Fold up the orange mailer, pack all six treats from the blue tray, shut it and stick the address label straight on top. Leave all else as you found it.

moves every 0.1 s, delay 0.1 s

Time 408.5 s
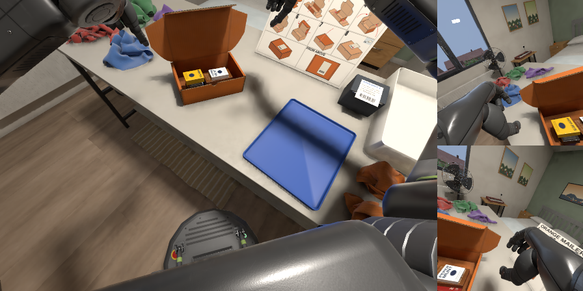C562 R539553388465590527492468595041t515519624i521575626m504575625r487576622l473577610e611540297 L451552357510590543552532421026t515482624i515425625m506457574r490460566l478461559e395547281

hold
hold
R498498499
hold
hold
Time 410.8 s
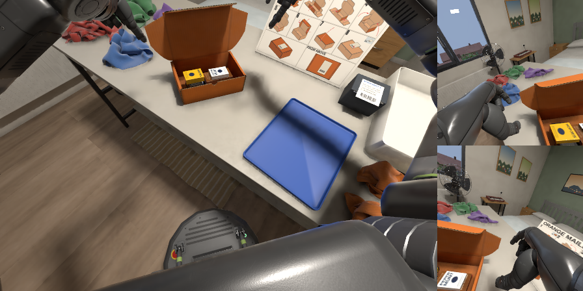C562 R538553393458588522496474597051t515501624i515590625m506544574r490540566l479539559e608540299 L448553361519588543556526421026t515482624i515425625m506457574r490460566l478461559e393550280

R499502516494501508500t500513500i500488500 L489503513500499489500
R499501517495501508500t500512500i500495500 L489501514501499490500
R499501517495502508500t500504500i500495500 L489501514501499490500
R499500517494502508500t500502500 L489501514501499490500
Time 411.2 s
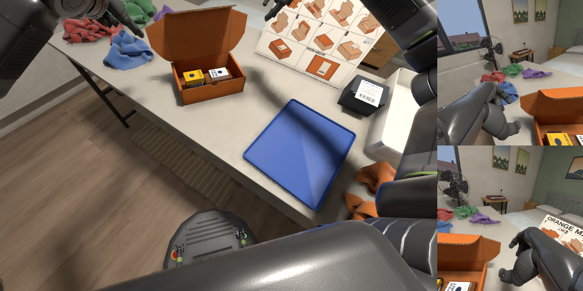C562 R538554400448584515500482598030t515516624i515579625m506544574r490540566l479539559e604541303 L445554368532584544560518422026t515482624i515425625m506457574r490460566l478461559e392553278

R498501516494501508500t500502500 L489502513501499489500
R498501516494501509500t500505499i501494499r500500499 L488501513501499489500
R498501516495501509500t500501500i500499500r500500499 L488501514501499490500
R499501517495501508500t500501500r500501500 L489501514501499490500
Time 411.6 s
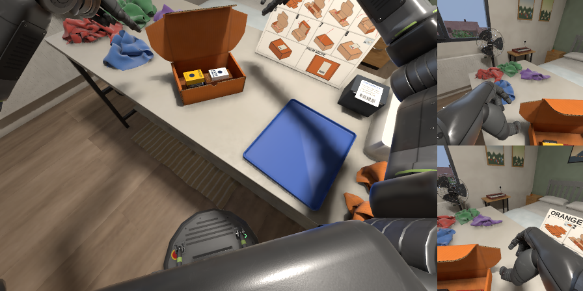C562 R537555407438578509503492600024t515519624i515573625m506544574r490540566l479539559e597542308 L441555374544578545564509423026t515482624i515425625m506457574r490460566l478461559e392556278

R497503516495502507500r500500501 L491503514501498490500
R490509512495503506500i500501500 L499510515500497492500
R482517507497504504500 L508517516500496494500e511507508
R477521503499504502500 L515521516501496497500
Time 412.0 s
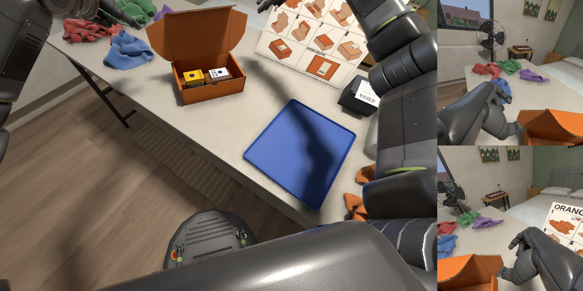C562 R534558414430572505507499600025t515519624i515575625m506544574r490540567l479539559e589543313 L439558381552572546566501425026t515482624i515425625m506457574r490460566l478461559e393559278

R477522501500504501500e495507503 L516522514501497499500
R479517499r500500499 L516519511500498500500
R485514499 L512514508
R490507499 L506507505
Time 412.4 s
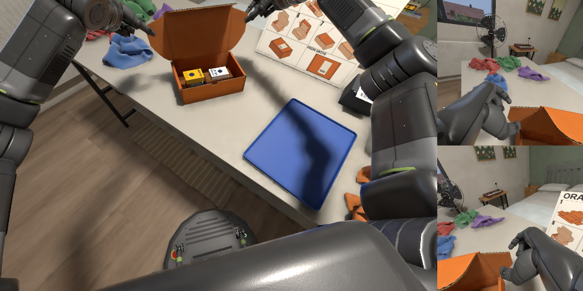C562 R526566414430571508511500599025t515519624i515575625m506544574r490540566l479539559e587546314 L446566386551571548569499428026t515482624i515425625m506457574r490460566l478461559e399562281

hold
hold
hold
hold
hold
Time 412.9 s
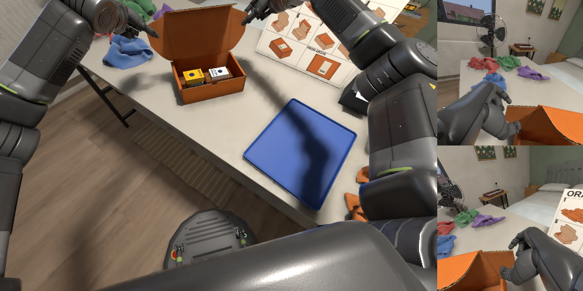C562 R524568415430571508511500599025t515519624i515575625m506544574r490540566l479539559e586547314 L447567387551571549569500428026t515482624i515425625m506457574r490460566l478461559e401563283

L498499498
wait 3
Rt500502500i500497500 Lt500497500i500502500
Rt500505500i500495500 Lt500494500i500504500
Ri500495500
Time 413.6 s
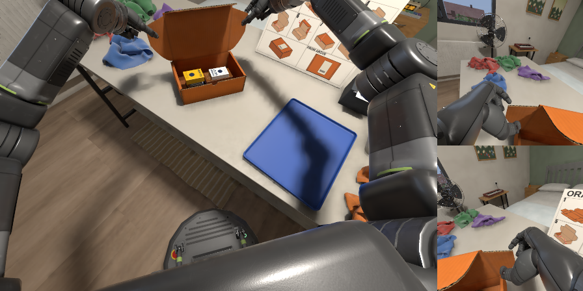C562 R524568415430571508511500599025t515519624i515575625m506544574r490540566l479539559e586547314 L446567387551571549569500428025t515481624i515425625m506457574r490460566l478461559e400563282

Rt500504500i500495500 Lt500496500i500504500
Rt500504500i500495500 Lt500496500i500503500
Ri500495500 Li500503500
Rt500504500i500495500 Lt500496500i500503500
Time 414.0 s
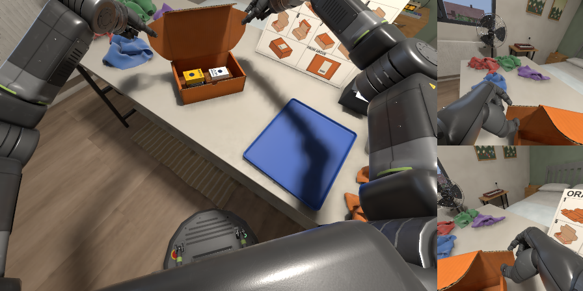C562 R524568415430571508511500599017t515524624i515569625m506544574r490540566l479539559e586547314 L446567387551571549569500428018t515476624i515429625m506457574r490460566l478461559e400563282

Rt500504500i500495500 Lt500496500i500503500
Rt500504500i500495500 Lt500496500i500503500
Rt499504500i500494500 Lt500496500i500503500
Rt500504500i501494500 Lt500496500i500504500
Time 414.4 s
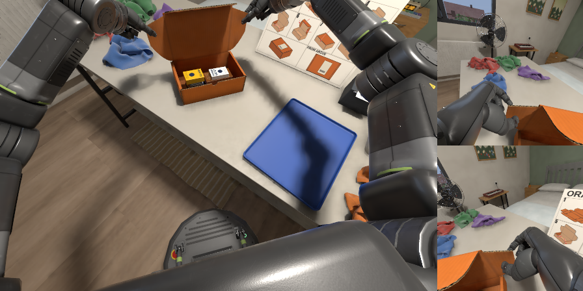C562 R524568415430571508511500599010t515528624i515563626m506544574r490540566l479539559e586547314 L446567387551571549569500428011t515471624i515432625m506457574r490460566l478461559e400563282

Rt500504500i501494500 Lt500496500
Rt500504500i501494500 Lt500496500i500504500
Rt500504500i500499499 Lt499496500i500504500
Rt500504500 Lt499496500i500504500
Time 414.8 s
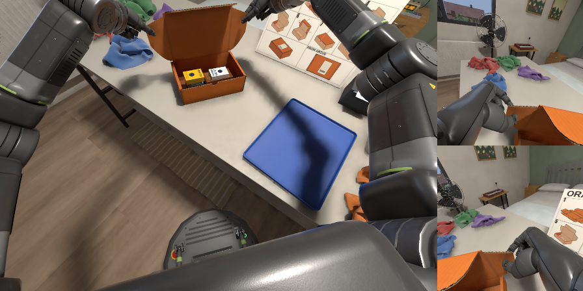C562 R524568415430571508511500599002t515533624i516557626m506544574r490540566l479539559e586547314 L446567387551571549569500428005t516466624i515436625m506457574r490460566l478461559e400563282

Rt500505500 Lt499496500i500504500
Rt500505500i500501500 Lt500496500i500504500
Rt500505500i500501500 Lt500496500i500504500
Rt500501499 Lt500496500i500504500
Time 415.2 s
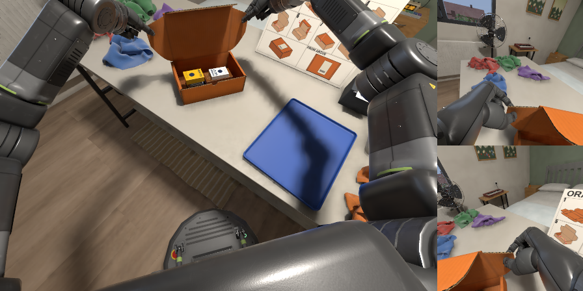C562 R524568415430571508511500599000t515538624i516556625m506544574r490540566l479539559e586547314 L446567387551571549569500428000t515462624i516441625m506457574r490460566l478461559e400563282

Rt500508497i501491497m500500499r500500499l500500499 Lt500499500i500501500
Rt502516493i503483493m500500497r500500497l500500498 Lt501491497i501509497m500500499r500500499
Rt502520491i504478490l501500497 Lt502483493i503516493m500500497r500500497l501500498
Ri504480491m500500497r500500497 Lt503478490i504521490
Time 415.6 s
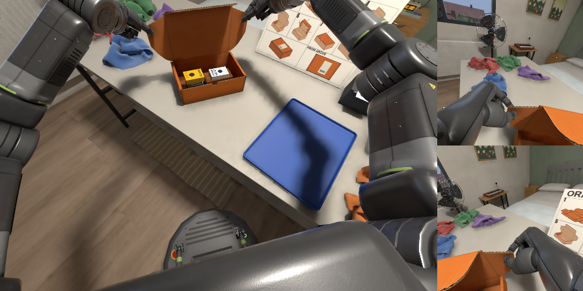C562 R524568415430571508511500599000t515541624i516555625m506544573r490540565l479539558e586547314 L446567387551571549569500428000t515459625i516443626m506457574r490460566l478461559e401563282

R500498498m500500497r500500497l501501498 Lm500500497r500500497l501499497
Rt503519492m500500497r500500497l500500498 Lt503479491i503521491m500500497r500500497
Rm500500497r500500497l500500498 Li503521491m500500497r500500497l501500498
Rm500500497r500500497l500500498 Lm500500497r500500497l500500498
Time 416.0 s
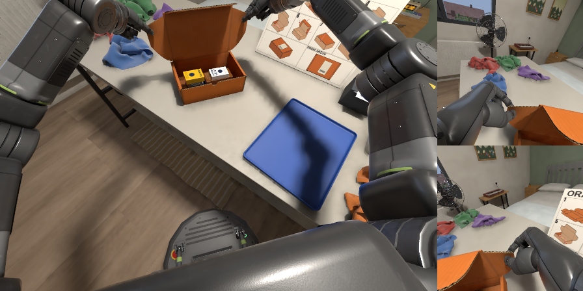C562 R524568414430571508511500599000t515542623i516554624m507544569r490540561l479540555e586547314 L446568387551571548569500428000t515457624i518445625m506456570r490460562l479460556e401563282

hold
Rm500500497r500501498l500501498 Li502521490m500500497r500499497l500500498
hold
L499497498t504479491m500500497r500499498l500499498
Rt504519492m500501498r499501499l500501499
